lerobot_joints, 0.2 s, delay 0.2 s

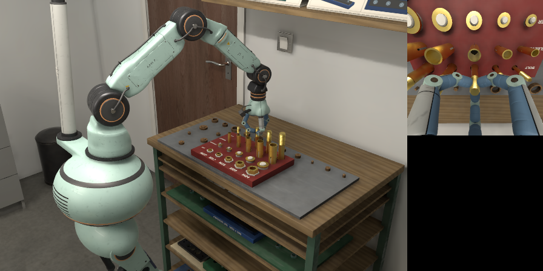R joints 16 42 87 2 46 -78, 541 -158 923, 1 0 -100, 49 87 1, 10, tips 0 -14 131, 11 6 132, -11 6 132. Torso joints 310. Base. Camera -628 -1214 1681, 58 69 -44, 76 -65 -3
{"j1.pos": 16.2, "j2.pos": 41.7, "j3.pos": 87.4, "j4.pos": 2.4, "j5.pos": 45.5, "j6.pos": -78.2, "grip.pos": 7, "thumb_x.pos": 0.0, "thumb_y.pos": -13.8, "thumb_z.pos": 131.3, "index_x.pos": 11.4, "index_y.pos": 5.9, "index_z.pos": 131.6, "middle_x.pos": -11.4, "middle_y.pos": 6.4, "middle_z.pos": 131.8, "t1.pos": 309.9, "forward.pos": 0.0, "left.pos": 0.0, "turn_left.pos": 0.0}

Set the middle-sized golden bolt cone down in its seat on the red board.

{"j1.pos": 16.2, "j2.pos": 42.3, "j3.pos": 87.5, "j4.pos": 2.4, "j5.pos": 44.8, "j6.pos": -78.2, "grip.pos": 0, "thumb_x.pos": 0.0, "thumb_y.pos": -14.8, "thumb_z.pos": 131.3, "index_x.pos": 12.3, "index_y.pos": 5.9, "index_z.pos": 131.6, "middle_x.pos": -12.4, "middle_y.pos": 6.4, "middle_z.pos": 131.9, "t1.pos": 309.9, "forward.pos": 0.0, "left.pos": -0.2, "turn_left.pos": 0.0}
